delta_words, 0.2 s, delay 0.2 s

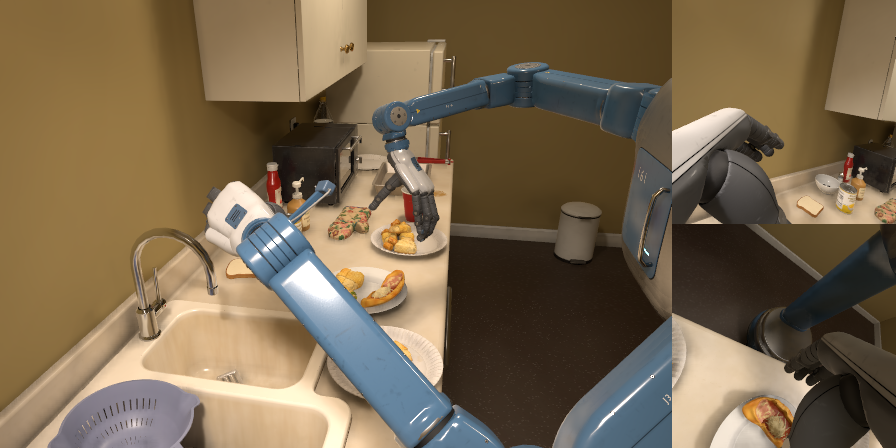R 161 553 1280, -36 93 4, 81 33 -48, 136, tips 22 -16 175, 30 149 177, 6 149 178, -18 150 172, -39 145 147. L -138 369 863, 15 55 82, 80 42 -43, 136, tips 21 15 175, 30 -148 177, 6 -149 178, -18 -150 173, -40 -147 146. Camera 759, -1 40 91, 100 3 0

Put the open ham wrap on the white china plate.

done
